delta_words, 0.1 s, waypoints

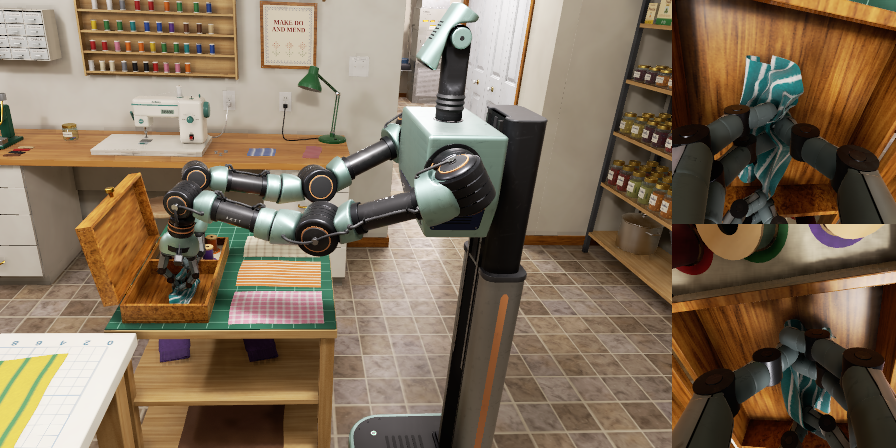R -376 657 1238, -16 98 -13, 99 15 -8, 0, tips 0 2 143, 12 5 145, -12 13 146. L -370 660 1135, -18 98 10, -97 -16 -17, 0, tips 0 2 144, 12 -13 145, -12 -10 146. Base. Camera 1582, 1 40 92, 100 -3 0

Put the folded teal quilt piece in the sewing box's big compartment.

R left 7 down 5 near 1 tipleft 2t500508496i500494498m500493498 L left 7 down 4 tipleft 2t500490495i500503499m500511496 B500500500
